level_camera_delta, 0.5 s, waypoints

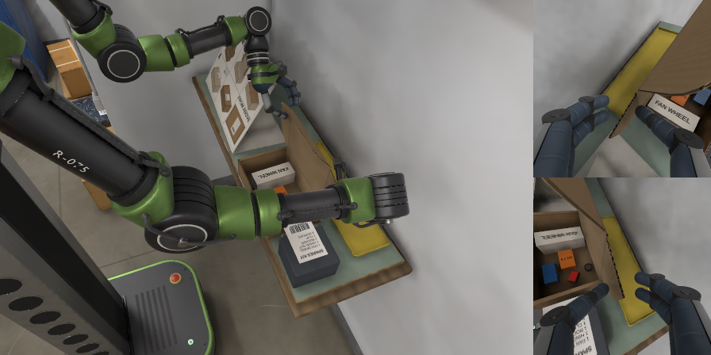R 193 676 507, 19 74 65, 95 -29 5, 33, tips 0 -26 146, 12 25 147, -12 24 147. L 78 651 791, 61 77 -19, -55 25 -80, 33, tips 0 26 146, 12 -25 146, -12 -24 147. Base. Camera 885, 2 77 63, 100 -2 0

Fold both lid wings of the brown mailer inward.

R486507518499500502481t500509500i500489500m500489500 L493518499500500500481t500489500i500507500m500511500 B500500500
